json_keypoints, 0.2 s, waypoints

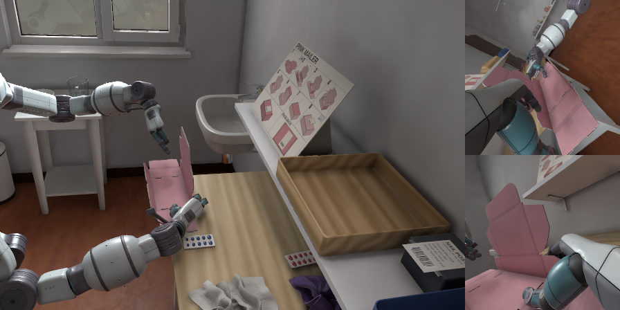R 813 -103 795, -3 85 -53, 89 27 38, 53, tips 41 26 152, 29 102 155, 6 98 154. L 767 225 871, 45 -12 -89, -2 99 -14, 52, tips 21 -11 154, 22 -111 155, 8 -54 93. Base. Camera 651 -1282 1746, 23 83 -51, 97 -22 8
{"right": {"points": [816.5, -204.0, 859.2, 780.8, -112.4, 781.2, 845.7, -92.8, 809.1], "thumb": [40.7, 26.2, 151.5], "index": [29.4, 101.9, 155.1], "middle": [5.8, 98.1, 154.2]}, "left": {"points": [713.4, 238.5, 977.3, 766.5, 260.2, 866.0, 768.0, 189.1, 876.0], "thumb": [21.2, -10.5, 153.6], "index": [21.6, -111.2, 154.6], "middle": [8.3, -54.4, 93.3]}, "base": [0.0, 0.0, 0.000]}

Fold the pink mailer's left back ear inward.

{"right": {"points": [814.3, -198.5, 843.9, 776.9, -109.0, 762.7, 847.9, -87.2, 793.9], "thumb": [21.5, 16.0, 153.3], "index": [29.8, 95.3, 154.9], "middle": [5.8, 98.2, 154.2]}, "left": {"points": [786.6, 238.3, 938.1, 838.7, 261.7, 827.5, 841.2, 196.1, 834.5], "thumb": [21.2, -12.5, 153.6], "index": [21.7, -103.0, 154.7], "middle": [8.5, -54.2, 93.9]}, "base": [0.0, -0.1, -0.001]}
